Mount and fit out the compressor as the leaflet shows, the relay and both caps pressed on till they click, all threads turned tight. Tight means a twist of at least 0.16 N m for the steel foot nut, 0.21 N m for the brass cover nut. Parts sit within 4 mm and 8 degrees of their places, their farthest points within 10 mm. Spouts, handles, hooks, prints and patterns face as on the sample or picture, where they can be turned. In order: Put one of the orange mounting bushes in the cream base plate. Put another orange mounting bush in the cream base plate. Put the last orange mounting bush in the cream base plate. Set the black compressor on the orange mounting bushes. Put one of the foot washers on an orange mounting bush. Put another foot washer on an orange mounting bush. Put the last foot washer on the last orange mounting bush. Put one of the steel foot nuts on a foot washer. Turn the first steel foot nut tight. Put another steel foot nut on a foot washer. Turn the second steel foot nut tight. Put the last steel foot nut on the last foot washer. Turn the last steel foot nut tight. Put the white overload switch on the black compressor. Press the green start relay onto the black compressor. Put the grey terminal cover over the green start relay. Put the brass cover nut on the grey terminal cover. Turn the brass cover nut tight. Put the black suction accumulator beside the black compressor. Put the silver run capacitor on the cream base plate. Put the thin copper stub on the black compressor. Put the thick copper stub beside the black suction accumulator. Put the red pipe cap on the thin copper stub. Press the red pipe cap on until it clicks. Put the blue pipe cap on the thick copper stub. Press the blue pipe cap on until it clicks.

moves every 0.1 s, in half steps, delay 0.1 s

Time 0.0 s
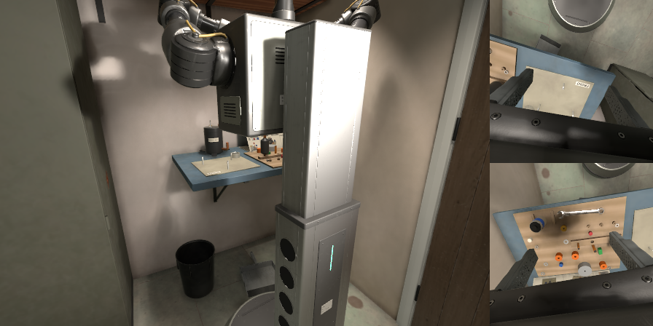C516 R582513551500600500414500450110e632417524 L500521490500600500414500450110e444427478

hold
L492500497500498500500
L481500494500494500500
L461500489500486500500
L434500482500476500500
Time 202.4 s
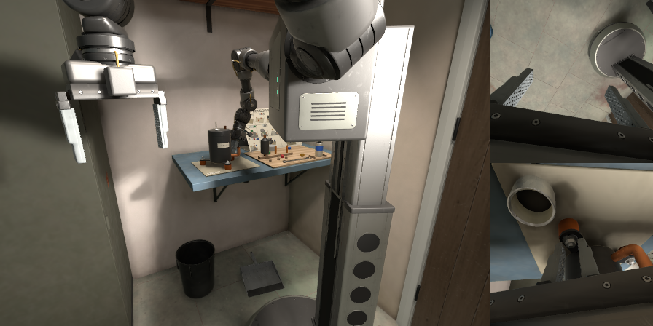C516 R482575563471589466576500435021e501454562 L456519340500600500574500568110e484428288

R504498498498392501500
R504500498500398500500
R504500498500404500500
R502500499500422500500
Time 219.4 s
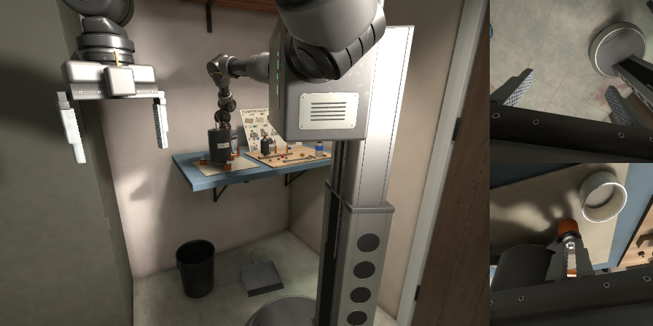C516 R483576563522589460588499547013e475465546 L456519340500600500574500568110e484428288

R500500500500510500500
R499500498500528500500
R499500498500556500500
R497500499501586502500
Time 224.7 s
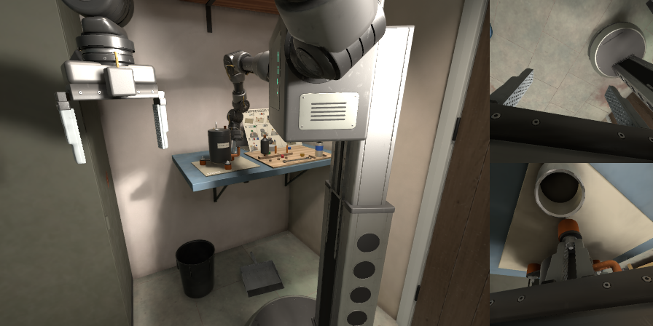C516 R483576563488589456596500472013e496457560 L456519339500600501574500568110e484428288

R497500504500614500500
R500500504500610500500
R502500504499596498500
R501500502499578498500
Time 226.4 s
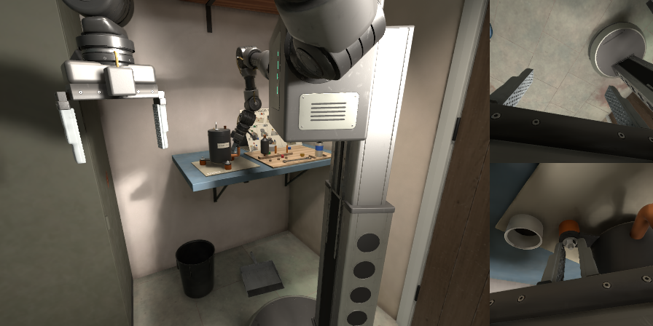C516 R482576564455589502496500400020e509451564 L456519340500600500574500568110e484428288

hold
R501490502500498500500
R501480502500494500505
R505478504500480500500
R509486509500462500500
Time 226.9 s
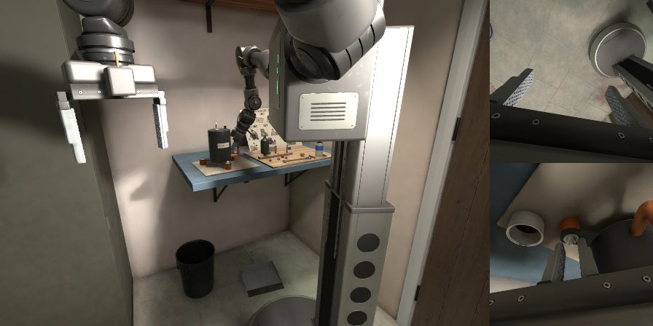C516 R482574564455589501498500400020e508449563 L456519340500600500574500568110e484428288

R513492516500438500500
R518498522500420500500
R524500526500404500500
R525500527500398500500
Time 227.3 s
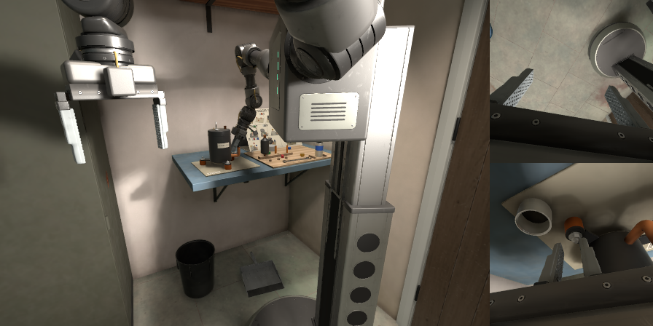C516 R484572567458589484536500407025e508449563 L456519339500600501574500568110e484428288

R525498527500394500500
R525498527499396498500
R527498527499396498500
R528498528500396500500
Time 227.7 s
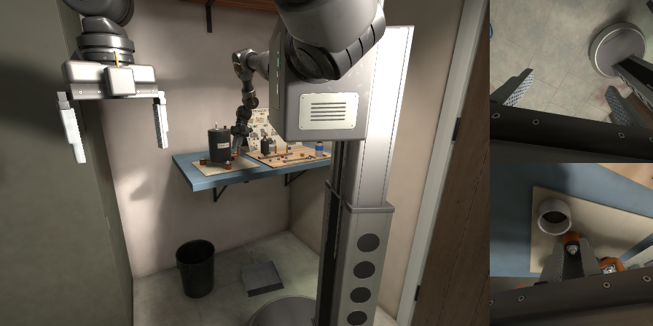C516 R490572573480589460589500455025e503456563 L456519340500600500574500568110e484428288

R528498528500396500500
R526498529500394500500
R526498529499394498500
R527498531499394498500
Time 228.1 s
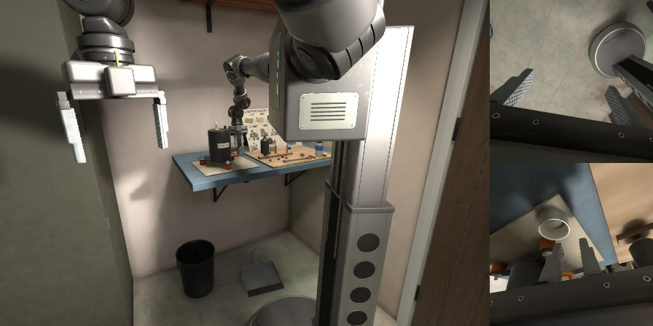C516 R495571579512589457596500527025e492464559 L456519340500600500574500568110e484428288

R525500532500394500500
R525500532498396501500
R524498533500396500500
R524496533500396500500
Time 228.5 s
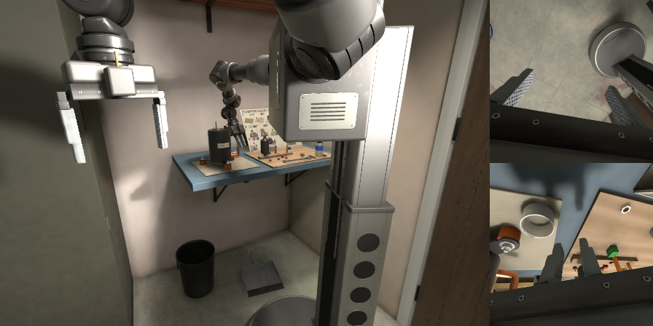C516 R500571584537589473560500580025e475474547 L456519340500600500574500568110e484428288

R525498535500394500500e434560410
R525498535500394500500
R525498535500394500500
R522498534499392498500
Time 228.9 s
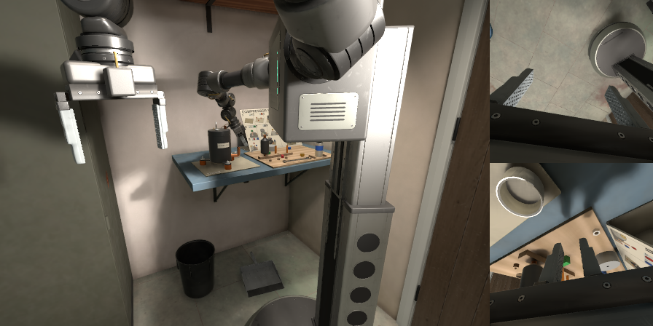C516 R505571592544589508482500598025e461486530 L456519339500600500574500568110e484428288

R522498534499394498500
R522498534500394500500
R519498533501398502500e519530519
R517500529500406500500
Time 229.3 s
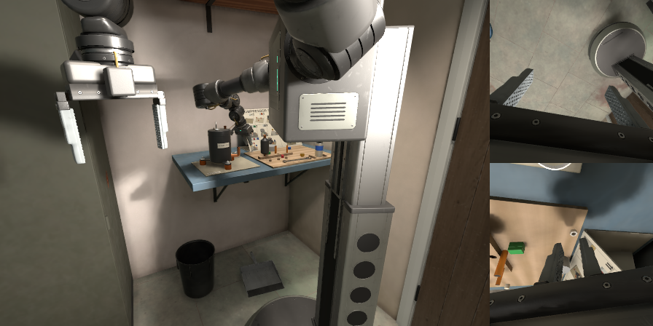C516 R510571599527589536420501560025e459499522 L456519339500600500574500568110e484428288

R516502526500420500500
R513508520500436500500
R509522513500454500500
R504534507500470500500
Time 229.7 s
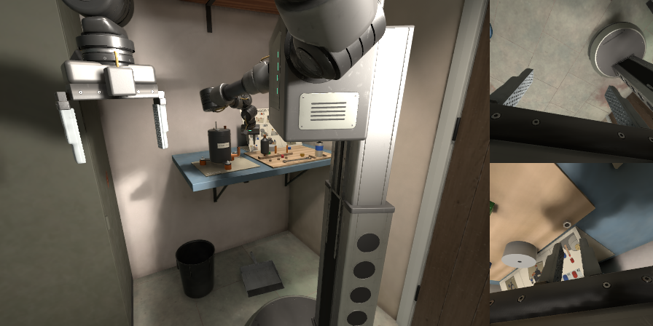C516 R513571604505589545401500511025e466502531 L456519340500600500574500568110e484428288

R502532504500484500500
R500524500
R500514500
hold
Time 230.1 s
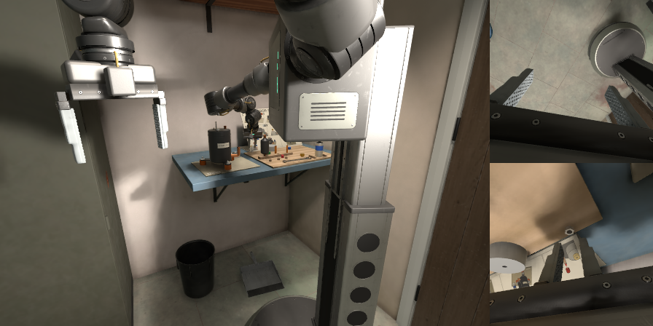C516 R514577605497589545400501492025e470506534 L456519340500600500574500568110e484428288

hold
hold
R500502500500510500500
R502504499500522500500
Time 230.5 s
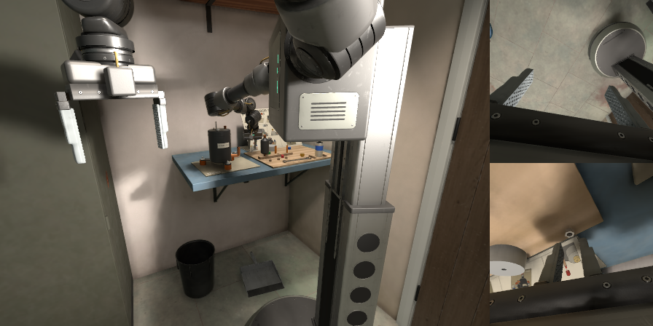C516 R514578605497589545400500492025e470507534 L456519340500600500574500568110e484428288

R501506497500536500500
R502508499500546500500e480490479
R499510498500540500500
R500512500500530500500
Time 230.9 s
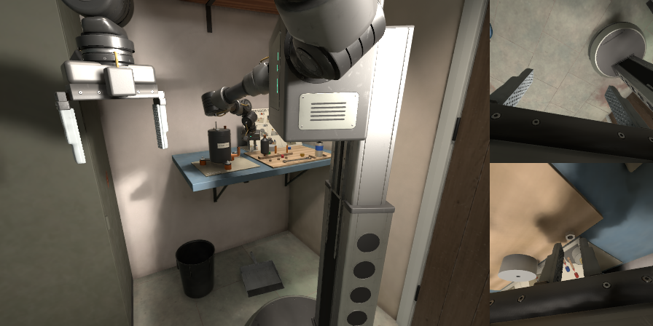C516 R514579605507589545401500514025e467506530 L456519340500600500574500568110e484428288

R502518499500516500500
R502520499500506500494
R500512500
hold
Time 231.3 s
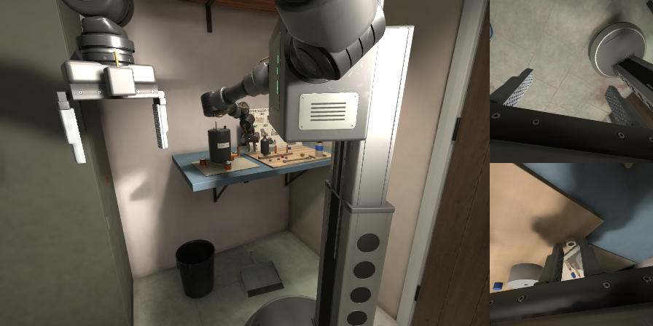C516 R514583605513589543404500528020e466507528 L456519340500600500574500568110e484428288

R500500500500500500494
hold
R500500500500500500496
hold
R500500500500500500496
R500500500500500500504
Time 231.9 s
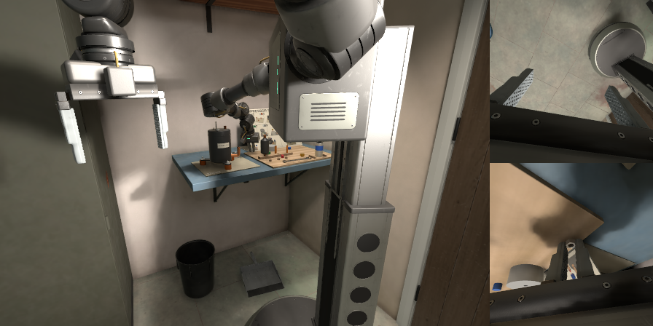C516 R514583605513589543404500528013e466507528 L456519340500600500574500568110e484428288

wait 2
R497488499
R493476499
R479466498500502500500
R457464495500504500500
R427464493500508500500
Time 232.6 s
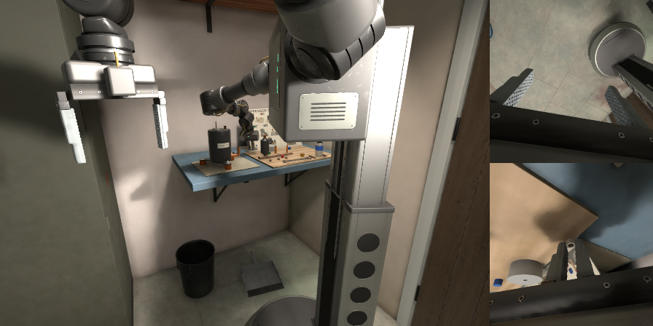C516 R512579605513589543404500528013e464505528 L456519340500600500574500568110e484428288

R402464490500510500500
R388464488500512500500
R381462487500514500500e465446453
R383460482500514500500
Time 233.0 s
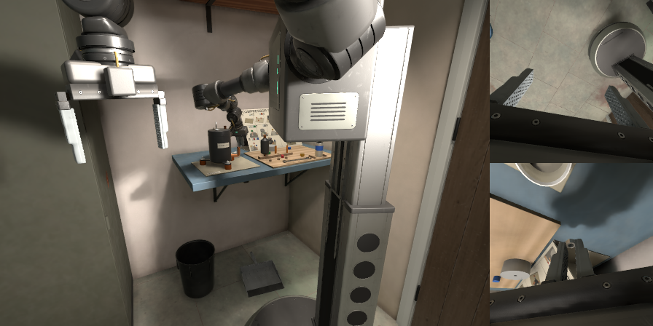C516 R494572603516589542406500534013e457497519 L456519340500600500574500568110e484428288

R385456474500514500500
R390456457500514500500
R400456441500514500500
R411454422500514500500
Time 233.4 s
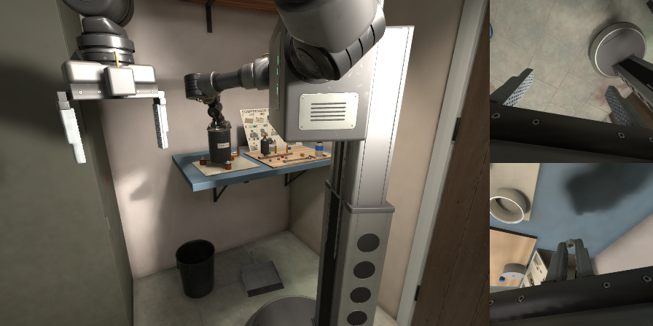C516 R471563597520589540410500544013e452487509 L456519340500600500574500568110e484428288

R426454408500516500500
R444456396500514500500e477454408
R458458389500514500500e482454399
R467460384500514500500e493460398
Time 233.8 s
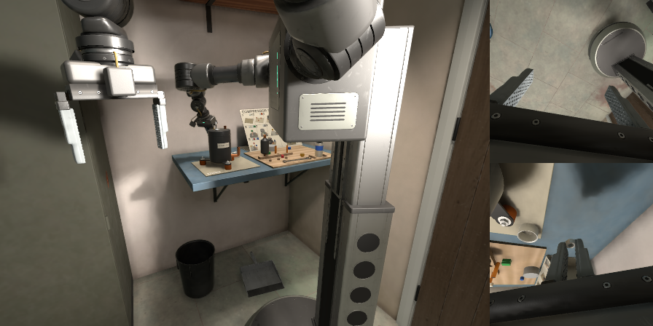C516 R456555582524589539415500552013e447478493 L456519340500600500574500568110e484428288

R473464386500514500500e499464402
R476476397500512500500
R481492411499510498500
R487518430499508498500
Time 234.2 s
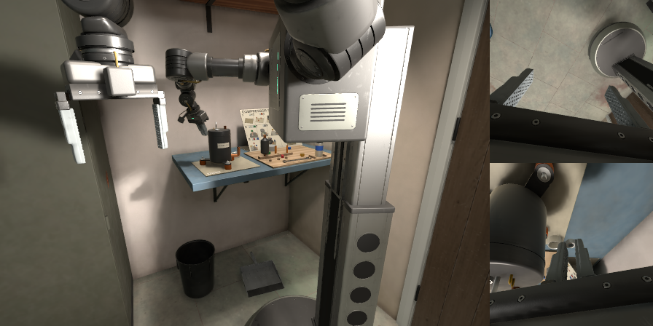C516 R449547557527589537420499560013e446470472 L456519339500600500574500568110e484428288

R488542450
R493572472498504501500
R496590488
R501590497
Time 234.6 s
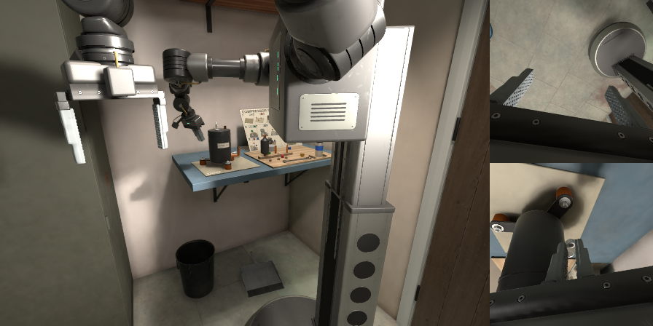C516 R446554545529589535423500564013e447474465 L456519339500600501574500568110e484428288

R500574500
R500550500
R502530499
R502512499
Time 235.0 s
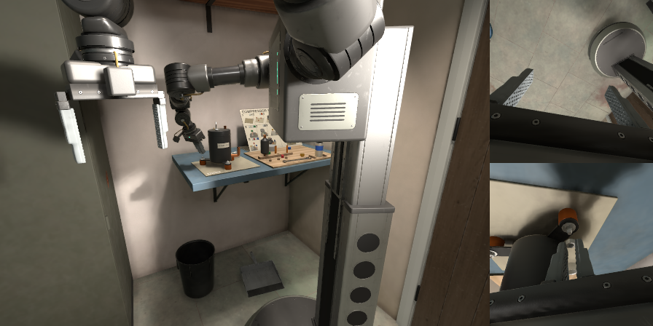C516 R446570545529589535423500564013e447484467 L456519340500600500574500568110e484428288

R500504500
hold
hold
hold
R500504500e499498503
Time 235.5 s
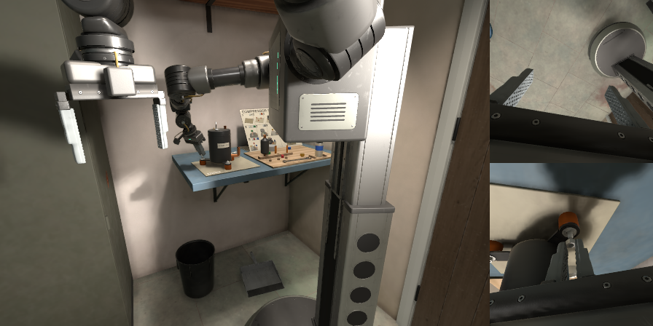C516 R446571545529589535423500564013e447486467 L456519340500600500574500568110e484428288

R500510500e501502502
R500512500e501504502
R502514499e501504502
R500512500e501506502
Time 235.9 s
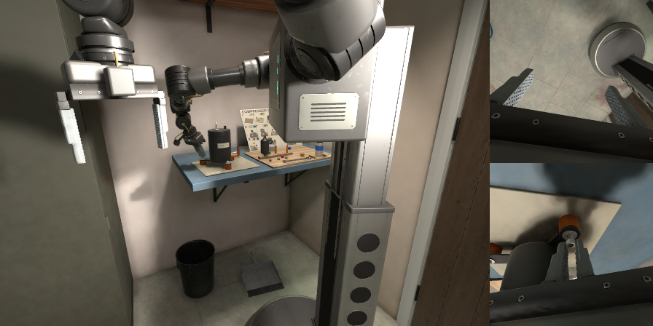C516 R446573545529589535423500564013e447486467 L456519339500600500574500568110e484428288

R500512500
hold
hold
hold
R502504499499516498490
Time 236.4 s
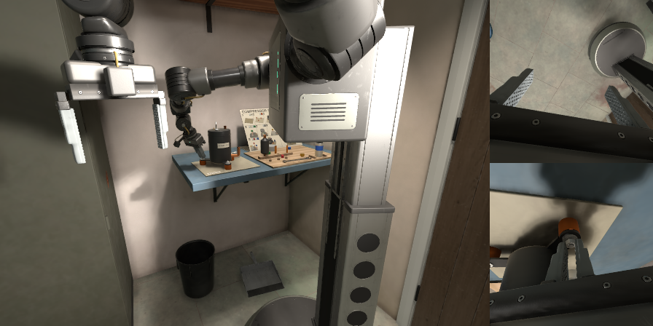C516 R446575545529589535423500564013e447487468 L456519339500600500574500568110e484428288

R504504498500538500500
R504504498500568500500
R504504495500590500500
R504504495498604501500
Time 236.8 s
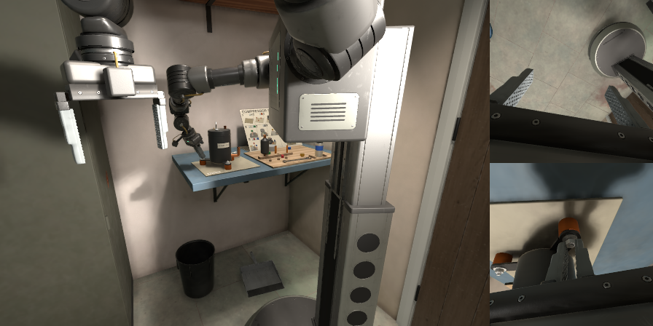C516 R446575545537589527441500581012e446484476 L456519339500600501574500568110e484428288

R504504495498610501500
R502504495498612501500
R502504495500612500500e546494643
R502502495501610502500e548504619
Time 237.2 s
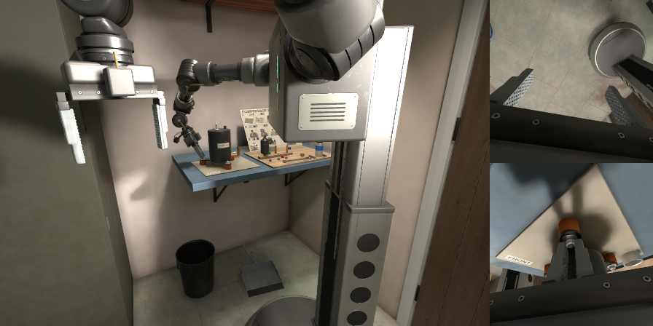C516 R446575544546589495511500599012e450476506 L456519340500600501574500568110e484428288

R500502496501608502500 Le498498501
R500502496500602500500e542494573
R500502496500592500510
R500502496500568500509
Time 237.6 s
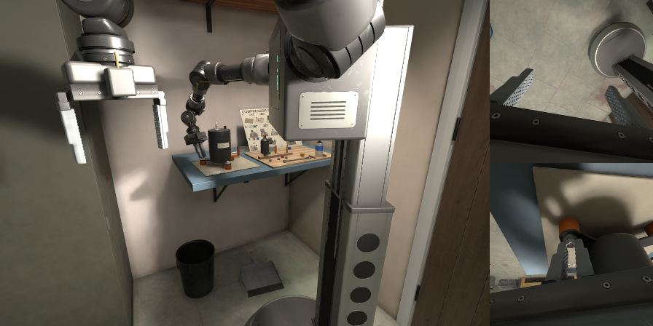C516 R446575544529589466576500565012e459475527 L456519340500600500574500568110e484428288

R501502497500544500500
R500500500500522500500
R500498500500504500500
R500500500500484500500
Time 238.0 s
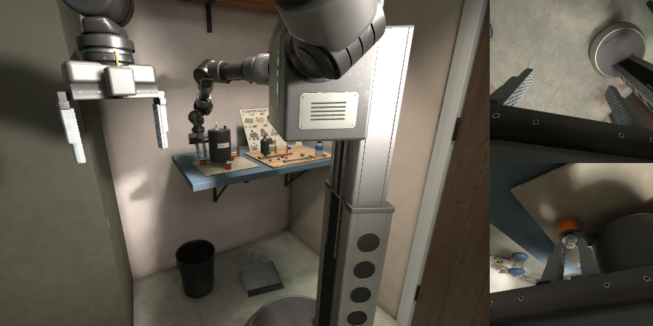C516 R446575543516589458593500536021e462472531 L456519340500600500574500568110e484428288

R500500500500464500500
R503500501500434500500
R503500501500408500500
R503500501502396499500
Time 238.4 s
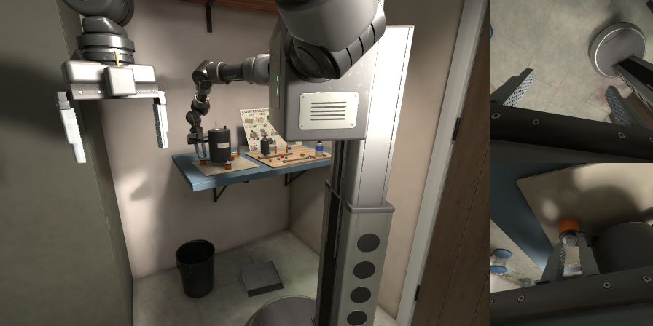C516 R446575544525589462583500556021e460475528 L456519340500600500574500568110e484428288

R500500500502392499500
R501498502499392498500
R501500502499392498500e459528364
R502500504500392500500
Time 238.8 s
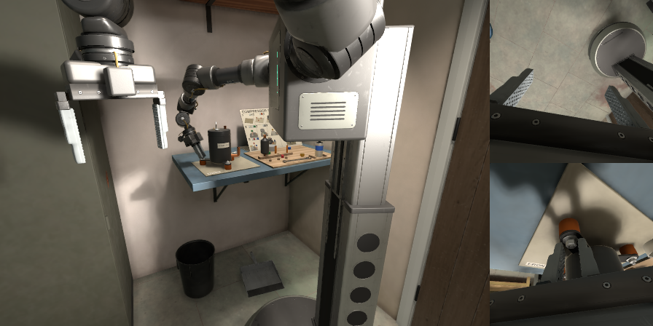C516 R447575544544589490522500598021e451482509 L456519339500600500574500568110e484428288

R502498504500392500500
R499498503500398500500
R497498504500408500500
R499500503502432499500
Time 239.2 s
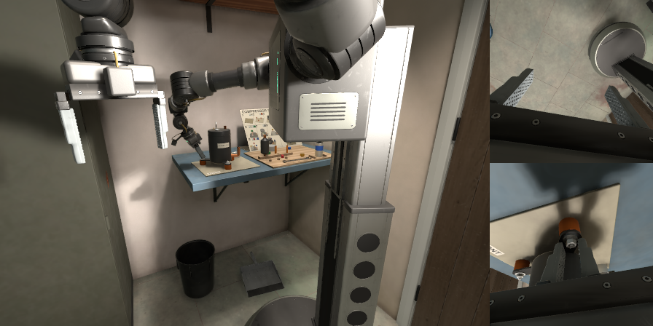C516 R447575545539589522450500587021e447490478 L456519339500600500574500568110e484428288

R501500502502456499479
R501500502500480500500
hold
R502502499
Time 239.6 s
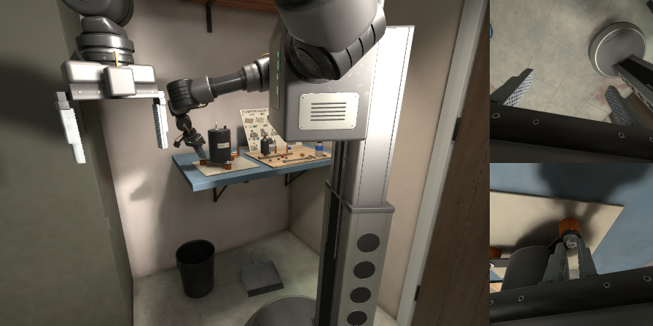C516 R446575545529589535423500564013e449496466 L456519339500600500574500568110e484428288

R502502499500504500500
R502502499500516500500
R502502499499536498500
R504502498499566498500
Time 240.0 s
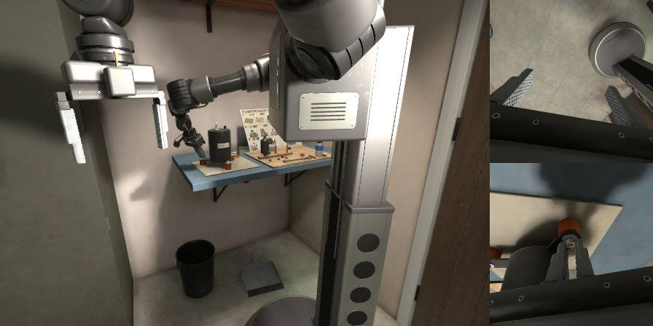C516 R446575545530589534426500567012e448496467 L456519339500600501574500568110e484428288

R505502497500592500500
R504502495498606501500
R504502495498610501500e516440663
R504502495500610500500
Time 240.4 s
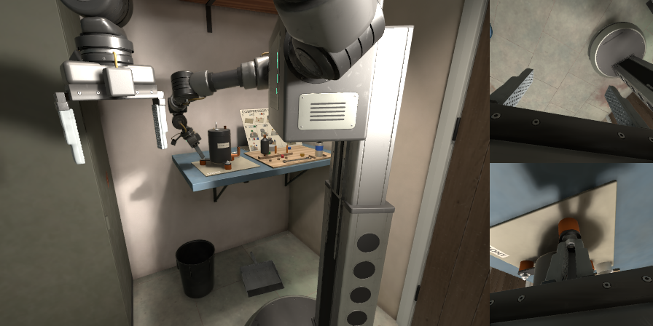C516 R446575545544589512473500596012e447487488 L456519339500600501574500568110e484428288

R504502494501610502500
R502502495501612502500
R502502495500610500500
R502502495500602500500
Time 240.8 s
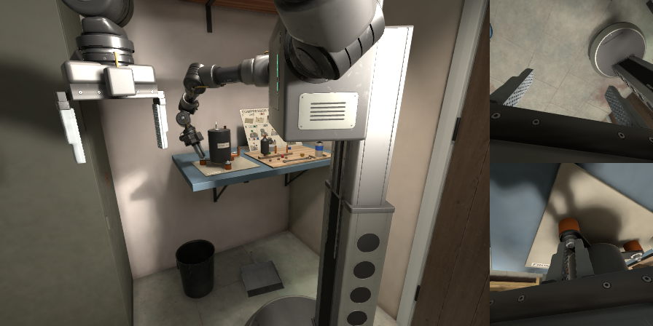C516 R446575544540589479548499588012e454478518 L456519340500600500574500568110e484428288

R500502496500590500500e529480552
R500502496500568500500
R500502496500544500500
R501502497500522500500
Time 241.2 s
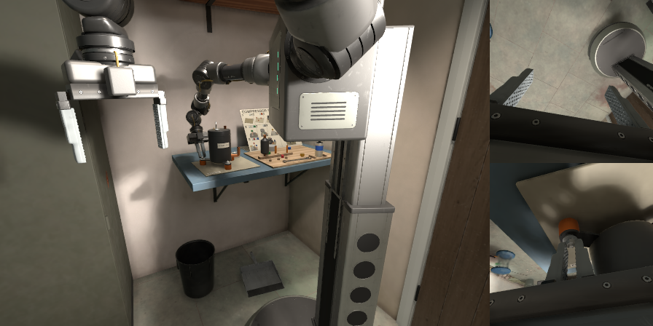C516 R446575544520589459590500543012e461474530 L456519340500600500574500568110e484428288

hold
hold
R503502496500500500510
R503502496498500501509
